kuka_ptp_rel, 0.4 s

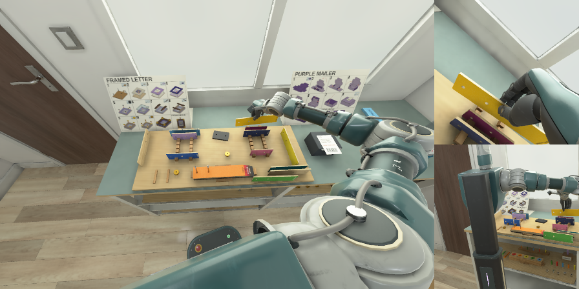R joints 52 71 -71 93 47 -40 46, 583 -388 905, 9 -1 -100, 99 -12 9, 0, tips 15 39 124, 21 54 126, 4 53 125, -12 52 121, -28 50 109. Torso joints 756. Base. Head -18 56. Camera 120 -28 1465, 53 -17 -83, -31 -95 0

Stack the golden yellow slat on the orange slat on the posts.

PTP_REL {A1 8.69, A2 -4.73, A3 -1.29, A4 1.80, A5 17.25, A6 -22.57, A7 -6.89}
SET_torso({t1 0.8})
